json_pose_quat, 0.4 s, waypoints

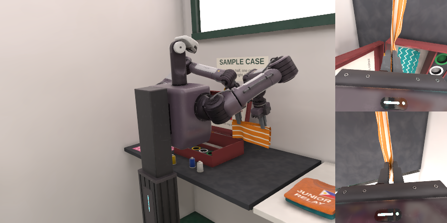R 509 -125 222, 25 0 -97, 97 3 25, 8. L 502 35 222, 24 1 -97, -97 -3 -24, 3. Base. Camera -730 -1028 653, 55 81 -21, 81 -58 -8
{"right": {"position": [0.509, -0.125, 0.222], "rotation": [0.090, 0.691, 0.712, 0.088], "gripper": 0.008}, "left": {"position": [0.502, 0.035, 0.222], "rotation": [0.087, -0.714, 0.690, -0.084], "gripper": 0.003}, "base": [0.000, 0.000, 0.000]}

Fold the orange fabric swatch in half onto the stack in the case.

{"right": {"position": [0.504, -0.065, 0.223], "rotation": [0.110, 0.688, 0.708, 0.112], "gripper": 0.006}, "left": {"position": [0.498, 0.095, 0.222], "rotation": [0.111, -0.710, 0.687, -0.107], "gripper": 0.005}}
